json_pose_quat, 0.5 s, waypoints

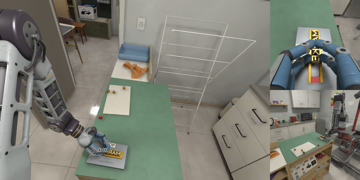R 562 -94 65, -11 -78 -62, -99 4 13, 0, tips 18 -5 145, 18 6 145, -18 16 146, -18 -15 146. Base. Camera 298 -204 730, 74 0 -68, 9 -99 10
{"arm": {"position": [0.562, -0.094, 0.065], "rotation": [0.353, 0.642, -0.630, 0.257], "gripper": 0.000, "thumb": [0.018, -0.005, 0.145], "index": [0.018, 0.006, 0.145], "middle": [-0.018, 0.016, 0.146], "ring": [-0.018, -0.015, 0.146]}, "base": [0.000, 0.000, 0.000]}

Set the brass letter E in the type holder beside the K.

{"arm": {"position": [0.560, -0.095, 0.060], "rotation": [0.328, 0.632, -0.644, 0.281], "thumb": [0.018, 0.006, 0.140], "index": [0.018, -0.011, 0.137], "middle": [-0.018, -0.002, 0.138], "ring": [-0.018, 0.003, 0.138]}}
